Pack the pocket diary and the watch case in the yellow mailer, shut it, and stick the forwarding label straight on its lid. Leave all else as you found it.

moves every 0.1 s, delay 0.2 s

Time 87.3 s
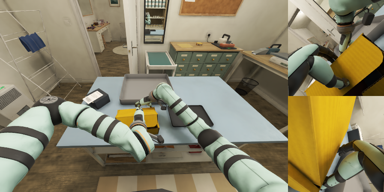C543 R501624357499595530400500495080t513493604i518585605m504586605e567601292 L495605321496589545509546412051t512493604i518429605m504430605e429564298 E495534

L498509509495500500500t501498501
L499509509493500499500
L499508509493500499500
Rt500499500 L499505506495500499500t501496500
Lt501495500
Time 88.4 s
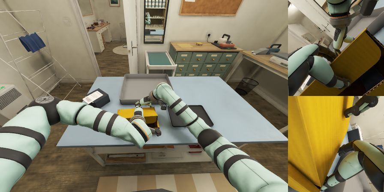C543 R501624357499595530400500495080t512493604i517585605m504586605e567601292 L495610328497593536510536407053t513494605i518429605m504429605e426563298 E495534

Rt502500500 L500511495501500500500i500500501
Ri502501500 L500510494498500500500t500496500i500499501m499500500
Rt502499499i502501500 L500509494495500500500
Rt502499499 L500508494493500499500t500498500i500499500m499500500
Rt501500499i501501500 L500506494491500499500t500498500
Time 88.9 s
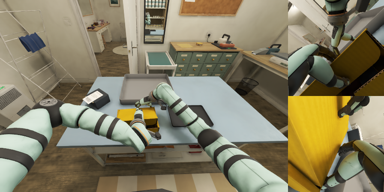C543 R501624357499595530400500495079t513494604i517585605m504586605e567601292 L495614326497593538510538408054t513493605i518427605m504426605e427565298 E495534

Rt501501500 L500505495490500499500t500500501i501498500m500499500e497492501
Rt501502500 L500505495490500499500t500500501i501498500
Rt501503501 L500504495491500499500t500502500i501497500m500500501
L500504495492500499500t500504499i500497500m499500500
L500505495493500499500t500507499i500496500m500499500
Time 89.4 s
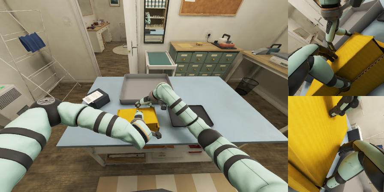C543 R501624357499595530400500495078t514495603i518586605m504586605e567601291 L495616323498597523510523403060t513495605i518423605m503421605e426564297 E495534

Rt500501500 L500507495495500499500m500499500
Ri500499500 L500508495496500499500t500504500
L500511496496500500500t500503500i500498500m500501501
L500513496
L500509496i499500500
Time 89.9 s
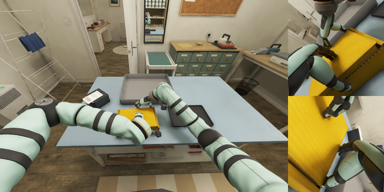C543 R501624357499595530400500495076t514497604i518586605m504586605e567601291 L495618321500599513510513401072t513502604i518418605m503416605e425565297 E495534

Rt500501500 Li500501500m500504501
Li500501500
L500504499m500506501
Lm500507501
Lm500508501
Lm500508501
Ri500499500 Lm500509501
Ri500498501
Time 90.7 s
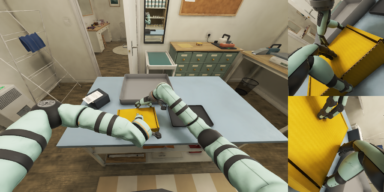C543 R501624357499595530400500495075t513498604i518585605m504586605e567601292 L495621320499599512510512401075t513504604i518417605m503414605e425566297 E495534

Ri500498501 Lm500510501
Ri500497501
Lm500511501
hold
Lm501512501
hold
Lm501513501
Rt499500500
hold
Rt499497501 Lm500513501
Rt500496500
Rt500496500
R500499500 L500502497
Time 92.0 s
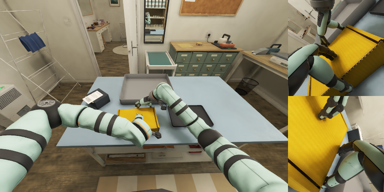C543 R501624357499595530400500495076t512495604i517582606m504586605e568601291 L495621320499599512510512401074t513504604i518417605m504417605e425566297 E495534

R500490502 L500487497m500512501
R500480503t500501500i500501500m500499500 L498472499t500498500i500502500m500506500
R500473503i500503499 L489470502501502499500t500499500i500501500m500494500
R503470501499499500500t500503500i500499499m500497500 L478477505503504499500t500497500i500503500m500494499
R510476497497499500500t500505501i500499500m500498500e504485508 L466488510504507499500t500498500i500502500
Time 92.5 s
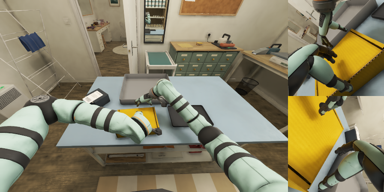C543 R501617358499595530400500495078t512493604i518583606m504586605e567599293 L494613320499599511510511401068t513503604i518419605m504426606e424562297 E495534

R518485493494499499500t500514502i500492502m500495501e510490504 L457497514505509499500t500497500i500503500m500501500
R525492491492499499500t500504500i500496500m500495500e515491502 L453500515506510498500t500496500i500503500m500502500
R529497490491498499500t500504499i500495499m500493500 L452501515507510498500t500489501i500507501m500505500
R530498489491498499500t500499500i500500499m500499500 L452501515507510498500t500499500i500501500m500501500
R531498489491498499500t500509500i500497500m500496500 L453501515506510498500t500491500i500507500m500503500e458487461
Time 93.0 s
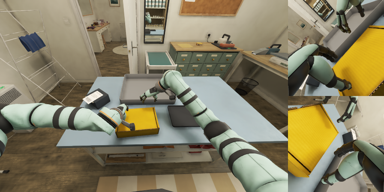C543 R511608355499598521400500493063t513503605i518577606m504580605e573593296 L474608328505598520495521402062t513498605i518423605m503423605e400560287 E495534

R531498489491498499500t500500499i500499500m500498500 L453501515506510498500t500501499i500500499e466484462
R529499490491499500500t500504499i500493500m500492500 L453501515507510498500t500497500i500502500m500503500
R518500493494499500500i500497500m500495500 L453501515507510498500t501486499i500509500m500507500
Rt500504500i500496500m500495500 L454501515506510498500t500497500i500505500m500504500
Rt500504500i500496500m500496500 L453501516506510498500t500495500i500505500m500503500
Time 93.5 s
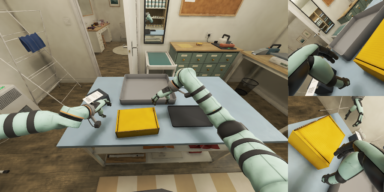C543 R526606349499600506401500490053t513507604i518572606m504573605e584589294 L447608337513594531477533409051t513492605i518428605m503427605e377554266 E495534

Rt501512499i500493499m500496499 L453501516506510498500t499503500i500501500m500502500
Rt500501500i500499500m500498500 L454501515506510497500t500498500i500502500m500501500
Rt500507499i500495499m500496499 L454500515507510497500t500499500i500502500m500503500
Rt500496500i500501500m499500500 L454500515507510498500t500498500m500501500
L454501515506511498500t501491498i500507499m500504499
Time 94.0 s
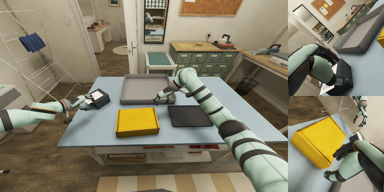C543 R527606349500600505401500489040t513514604i518567605m504568605e585589294 L421608347523590538461544419039t513486605i518435605m503432605e370550253 E495534

L455501516506510498500t500498500i500503500m500505500
L458501515506509498500t500493499i500505500m500503500
L475500508504506499500t501485496i500510498m500506499
L493500501t500503500i500499500m500501500
hold
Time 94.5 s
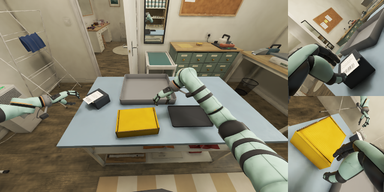C543 R527607349500600505401500489043t513511604i518567605m503568605e586589294 L396608356534584543448554434027t513479604i518441605m503437605e373552257 E495534

Lt499510502
L501500499
Li500499500
R501501500
hold
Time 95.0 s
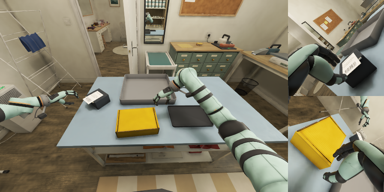C543 R527607349500600505401500489043t513511604i518567605m503568605e585589294 L395608356534584543448555434031t513483604i518439605m503439605e373553258 E495534

R501501499
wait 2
R501501499 L506512505503500498500
L510524511506500495500
L511527513506499495500
L511524512505499496500
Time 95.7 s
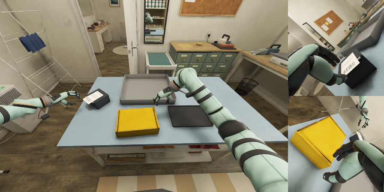C543 R527607349500600505401500489043t513511604i518567605m503568605e585589295 L397611358536581545450558436032t513483604i518439605m503438605e373555260 E495534

L511515512504499498500
L511508511
L510503510501500500500
L509500508
L505499505
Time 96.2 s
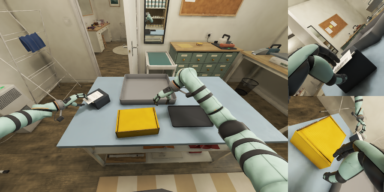C543 R527607349500600505401500489043t513511604i518567605m503568605e586589294 L403620365540576551453565440032t513483604i518439605m503438605e379568266 E495534

hold
L501500499
Lt500497500i500502500m500502500
Lt500495500i500504500m500505500
Li500504500
Lt500496500i500504500m500505500
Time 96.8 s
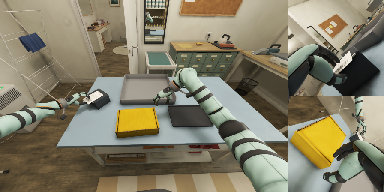C543 R527607349500600505401500489043t513511604i518567605m503568605e586589294 L405620367540576551453565440029t513482604i518440605m503440605e381569268 E495534

Lt500496500i500504500m500505500
Li500504500m500505500
Lt500496500i500504500m500505500
Lt500496500i500504500m500505500
Lt500496500i500505500m500505500
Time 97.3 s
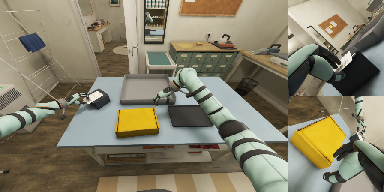C543 R527607349500600505401500489043t513511604i518567605m503568605e585589294 L405620367540576551453565440016t513476604i518446605m503448605e381569268 E495534

Lt500496500i500505500m500505500
Lt500501500i500505500m500500499
Li500505500m500500499
Lt500499500i500503500m500502499
Lt500491498i500503498m500504499
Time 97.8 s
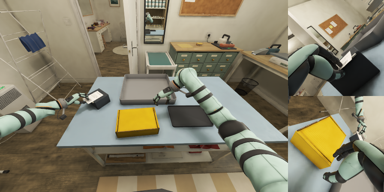C543 R527607349500600505401500489043t513511604i518567605m503568605e585589294 L404619367540576551453565440009t513473605i518453606m503451605e381569268 E495534

Lt501484496i499506497m500505499
Lt501490497i499503498m500503499
Lt501494498m500504498
Li500504499m500506498
Lt501496499m501506498
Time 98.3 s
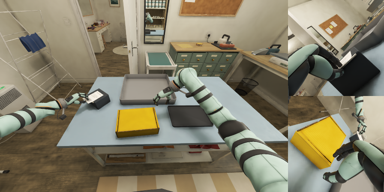C543 R527607350500600505401500489043t513511604i518567605m503568605e585589295 L404619368540576551453565440004t513469604i517453605m503451606e381569269 E495534

Lt501493498i500505498
Lt501492498
L501501499t500491497i500505498m500506497
L500496497t500490497i500506498
L498490495t501490497i499507498m500507497
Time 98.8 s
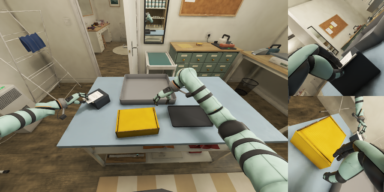C543 R527607349500600505401500489043t513511604i518567605m503568605e585589295 L404619368540576552453565440004t513469604i518454605m504452606e381569269 E495534

L496485492i499509496m500507497
L494480490t501492497i499509496
L494477489t501491496i499509496
L493475489i499508497
L493473489
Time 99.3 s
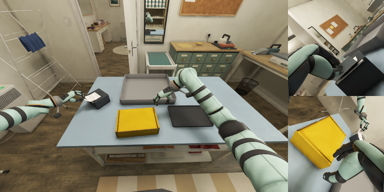C543 R527607349500600505401500489043t513511604i518567605m503568605e586589294 L402611364540576551453565440000t513465603i517457604m503457604e377564265 E495534

L494471488
L503473488500498500500
L514479488500495500500
L529489489500493499500
L541497490500491499500
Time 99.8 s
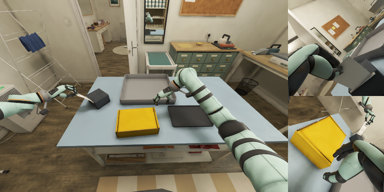C543 R527607349500600504401500489043t513511604i518567605m503568605e586589294 L401596358538576552455565439000t513466603i516457604m503457604e372553256 E495534

L546501490500490500500
L547502489500490500500
L545501489500490500500e506558495
L543499490500489500500
L543499490501489500500
